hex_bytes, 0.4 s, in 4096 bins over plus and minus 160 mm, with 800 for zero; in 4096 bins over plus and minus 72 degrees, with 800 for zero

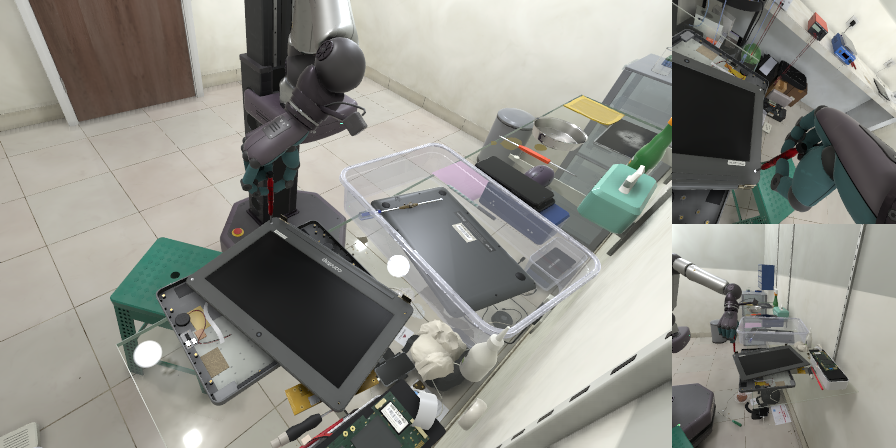R -68 413 483, -5 100 -2, -86 -5 -51, 1, tips 18 34 106, 19 55 108, 7 45 63, -11 44 56, -22 42 51. Camera 503, 8 70 71, 99 -12 0

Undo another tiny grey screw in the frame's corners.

8167FD800808820659FFF800800800800800800800800800800800800800800800
